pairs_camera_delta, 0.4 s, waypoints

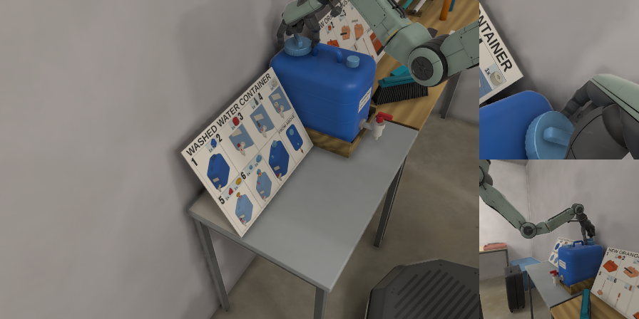R 185 -366 1225, 14 55 82, -97 -10 23, 52, tips 19 9 149, 20 107 150, 8 54 76, -13 52 67. Camera 935, -10 -69 -71

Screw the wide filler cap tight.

position x=+0 y=+0 z=+0 rotation rx=-0.1 ry=+0.2 rz=+0.3 grip=-4 thumb thumb_x=+0 thumb_y=-1 thumb_z=+0 index index_x=+0 index_y=-1 index_z=+0 middle middle_x=+0 middle_y=+0 middle_z=+0 ring ring_x=+0 ring_y=+0 ring_z=+0
